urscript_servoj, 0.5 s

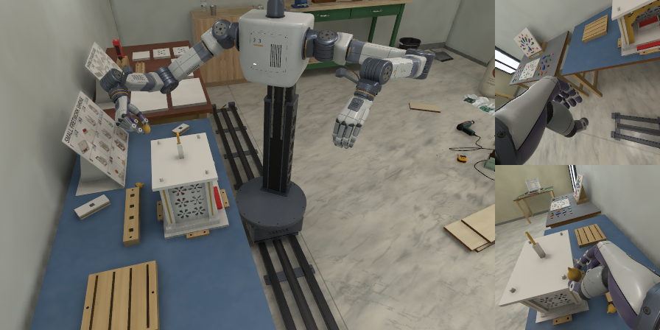R joints 41 44 -13 79 89 -75 13, 626 -292 292, -11 73 -67, 99 16 1, 11, tips 15 29 124, 15 66 125, 7 45 63, -10 43 56, -22 41 51. L joints 67 84 -56 113 87 -65 9, 501 381 327, 0 0 -100, -94 34 0, 32, tips 15 -23 124, 21 -70 126, 4 -70 125, -13 -70 121, -27 -73 109. Torso joints 767. Base. Camera 1380 422 895, -72 -30 -63, -38 93 -1
servoj([0.7131, 0.7596, -0.2228, 1.3831, 1.5578, -1.3053, 0.2291]) # right
rq_move(225) # right
set_thumb([0.015, 0.029, 0.124]) # right
set_index([0.015, 0.066, 0.125]) # right
set_middle([0.007, 0.045, 0.063]) # right
set_ring([-0.010, 0.043, 0.056]) # right
set_little([-0.022, 0.041, 0.051]) # right
servoj([1.1738, 1.4642, -0.9739, 1.9672, 1.5125, -1.1366, 0.1544]) # left
rq_move(170) # left
set_thumb([0.015, -0.023, 0.124]) # left
set_index([0.021, -0.070, 0.126]) # left
set_middle([0.004, -0.070, 0.125]) # left
set_ring([-0.013, -0.070, 0.121]) # left
set_little([-0.027, -0.073, 0.109]) # left
set_torso([0.767])
set_base([0.000, 0.000, 0.0000])

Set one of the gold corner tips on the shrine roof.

servoj([0.6098, 0.6688, -0.1921, 1.4223, 1.5765, -1.1809, 0.3059]) # right
rq_move(255) # right
set_thumb([0.018, 0.056, 0.114]) # right
set_index([0.019, 0.040, 0.115]) # right
set_ring([-0.011, 0.042, 0.056]) # right
set_little([-0.021, 0.041, 0.052]) # right
